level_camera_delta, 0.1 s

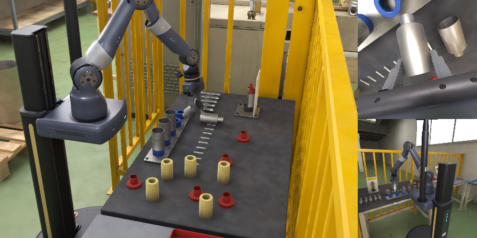R 78 792 1683, 15 98 -9, 50 0 86, 48. Base. Camera 908, 0 45 89, 100 0 0

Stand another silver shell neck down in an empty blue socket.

R482489504491506485490 B500500500
